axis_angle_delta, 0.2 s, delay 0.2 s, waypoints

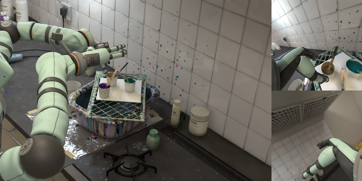R 423 54 506, 32 93 -19, 95 -29 15, 81, tips 13 -10 103, 18 89 104, 3 90 105. L 467 518 205, 42 -7 -90, -16 -99 0, 64, tips 13 -1 104, 18 -78 105, 3 -77 105. Camera 323 -1097 1052, 14 85 -51, 99 -13 6

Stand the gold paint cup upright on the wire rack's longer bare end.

right position: 0.0 0.0 0.0; rotation: 0.65 -0.76 -0.02 0.1
left position: 1.0 -0.1 -1.5; rotation: 0.39 -0.78 0.49 0.5; gripper: 6.4; thumb: 0.0 0.0 0.0; index: 0.0 -0.1 0.0; middle: 0.0 0.0 0.0
